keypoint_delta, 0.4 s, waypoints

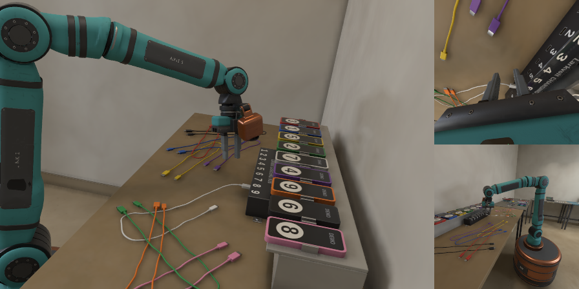R 87 426 984, 11 97 -24, 91 0 42, 30. Camera 513, 4 37 93, 100 -10 0

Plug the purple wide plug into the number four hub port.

R497501558464500520473501469
